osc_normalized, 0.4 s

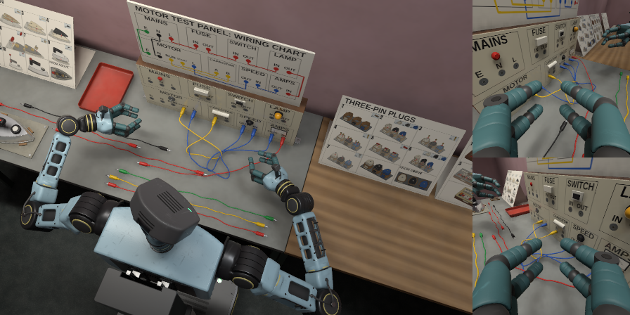R 445 -152 195, 55 78 -29, 82 -58 0, 22, tips 18 -19 131, 19 19 131, -19 19 131, -19 -20 131. L 449 286 211, 55 -78 -29, -82 -58 -1, 23, tips 19 20 131, 19 -20 131, -19 -19 131, -19 19 131. Base. Camera -173 -251 1682, 37 10 -92, 32 -95 2

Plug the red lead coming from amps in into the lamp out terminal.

[-0.112, 0.649, -0.141, -0.038, 0.021, 0.166, 0.59, 0.000, 0.000, 0.000, 0.000, 0.000, 0.000, 0.000, 0.000, 0.000, 0.000, 0.000, 0.000, 0.001, 0.002, -0.001, 0.000, 0.000, 0.000, 0.59, 0.000, 0.000, 0.000, 0.000, 0.000, 0.000, 0.000, 0.000, 0.000, 0.000, 0.000, 0.000, 0.000, 0.000, 0.000]
